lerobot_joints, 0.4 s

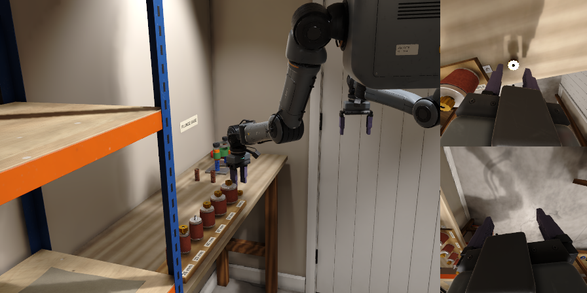R joints 30 -12 -31 74 22 -106 11, 535 8 255, 0 0 -100, 0 -100 0, 94. L joints 18 8 27 60 11 -80 11, 473 481 59, -1 0 -100, 76 -65 0, 45. Torso joints 688. Base. Camera -1108 375 668, 96 11 -27, 10 -99 -4
{"right_j1.pos": 29.7, "right_j2.pos": -11.7, "right_j3.pos": -31.0, "right_j4.pos": 74.0, "right_j5.pos": 21.8, "right_j6.pos": -106.3, "right_j7.pos": 11.5, "right_grip.pos": 100, "left_j1.pos": 18.5, "left_j2.pos": 7.7, "left_j3.pos": 27.3, "left_j4.pos": 59.9, "left_j5.pos": 10.8, "left_j6.pos": -80.0, "left_j7.pos": 10.7, "left_grip.pos": 48, "t1.pos": 687.7, "forward.pos": 0.0, "left.pos": 0.0, "turn_left.pos": 0.0}

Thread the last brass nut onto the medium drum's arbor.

{"right_j1.pos": 29.7, "right_j2.pos": -11.7, "right_j3.pos": -31.0, "right_j4.pos": 74.0, "right_j5.pos": 21.8, "right_j6.pos": -106.3, "right_j7.pos": 11.5, "right_grip.pos": 100, "left_j1.pos": 18.5, "left_j2.pos": 7.6, "left_j3.pos": 27.5, "left_j4.pos": 59.4, "left_j5.pos": 10.6, "left_j6.pos": -79.4, "left_j7.pos": 10.6, "left_grip.pos": 48, "t1.pos": 687.7, "forward.pos": 0.0, "left.pos": 0.0, "turn_left.pos": 0.0}
